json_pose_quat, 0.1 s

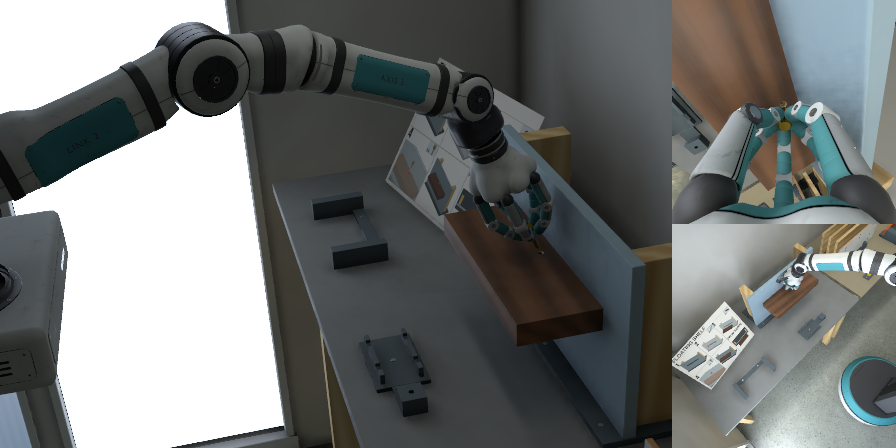R 852 223 237, 39 0 -92, 29 -95 12, 13, tips 0 -13 146, 14 -4 146, 9 13 146, -9 12 146, -13 -4 146. Base. Camera 364 -1113 1002, 12 88 -46, 98 -18 -9
{"arm": {"position": [0.852, 0.223, 0.237], "rotation": [0.030, 0.967, 0.156, 0.198], "gripper": 0.013, "thumb": [0.000, -0.013, 0.146], "index": [0.014, -0.004, 0.146], "middle": [0.009, 0.013, 0.146], "ring": [-0.009, 0.012, 0.146], "little": [-0.013, -0.004, 0.146]}, "base": [0.000, 0.000, 0.000]}

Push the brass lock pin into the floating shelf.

{"arm": {"position": [0.854, 0.223, 0.228], "gripper": 0.000, "thumb": [0.000, -0.006, 0.142], "index": [0.006, 0.000, 0.142], "middle": [0.004, 0.004, 0.141], "ring": [-0.002, 0.002, 0.140], "little": [-0.004, -0.001, 0.141]}}
